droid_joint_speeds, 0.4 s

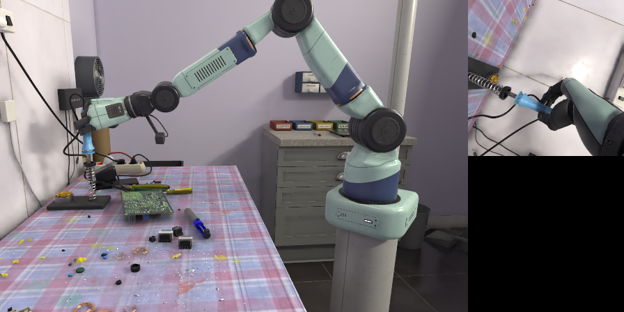R joints 51 41 2 82 -11 -16 -71, 517 -609 220, 8 -93 -35, 99 10 -3, 13, tips 15 30 124, 23 59 125, 5 58 125, -10 43 56, -22 42 51. Camera 967 258 347, -76 -61 -22, -62 78 1

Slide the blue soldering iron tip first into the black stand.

[-0.01, 0.06, -0.02, 0.02, 0.02, -0.08, -0.02, 1.00, 0.000, 0.000, 0.000, 0.000, 0.000, 0.000, 0.000, 0.000, 0.000, 0.000, 0.000, 0.000, 0.000, 0.000, 0.000]
